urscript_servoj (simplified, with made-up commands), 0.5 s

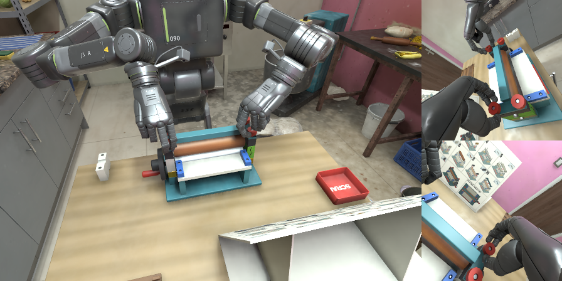R joints 76 39 -70 108 52 -82 56, 513 -125 1058, 0 1 -100, 99 15 0, 22, tips 15 29 124, 24 67 125, 6 66 125, -10 41 59, -22 40 54. L joints 74 35 -63 85 93 -74 -31, 518 98 1058, 0 0 -100, -25 97 0, 22, tips 15 -29 124, 24 -66 125, 6 -66 124, -10 -40 59, -22 -40 54. Torso joints 365. Base. Camera 966 -115 1429, -75 17 -64, 23 97 -1
right: servoj([1.3216, 0.6854, -1.2197, 1.8785, 0.9077, -1.4357, 0.9701])
right: rq_move(195)
right: set_thumb([0.015, 0.029, 0.124])
right: set_index([0.024, 0.067, 0.125])
right: set_middle([0.006, 0.066, 0.125])
right: set_ring([-0.010, 0.041, 0.059])
right: set_little([-0.022, 0.040, 0.054])
left: servoj([1.2898, 0.6032, -1.0933, 1.4778, 1.6218, -1.2918, -0.5387])
left: rq_move(196)
left: set_thumb([0.015, -0.029, 0.124])
left: set_index([0.024, -0.066, 0.125])
left: set_middle([0.006, -0.066, 0.124])
left: set_ring([-0.010, -0.040, 0.059])
left: set_little([-0.022, -0.040, 0.054])
set_torso([0.365])
set_base([0.000, 0.000, 0.0000])

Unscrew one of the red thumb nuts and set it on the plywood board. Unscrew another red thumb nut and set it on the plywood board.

right: servoj([1.3252, 0.6402, -1.2280, 1.8872, 0.8303, -1.5607, 1.1558])
right: rq_move(249)
right: set_thumb([0.017, 0.049, 0.118])
right: set_index([0.023, 0.059, 0.123])
right: set_middle([0.006, 0.058, 0.122])
right: set_ring([-0.010, 0.040, 0.062])
right: set_little([-0.021, 0.040, 0.056])
left: servoj([1.2973, 0.5568, -1.0763, 1.3755, 1.7109, -1.3799, -0.7620])
left: rq_move(248)
left: set_thumb([0.017, -0.045, 0.119])
left: set_index([0.023, -0.057, 0.123])
left: set_middle([0.006, -0.060, 0.122])
left: set_ring([-0.010, -0.040, 0.062])
left: set_little([-0.021, -0.040, 0.056])
set_base([0.000, 0.000, 0.0001])
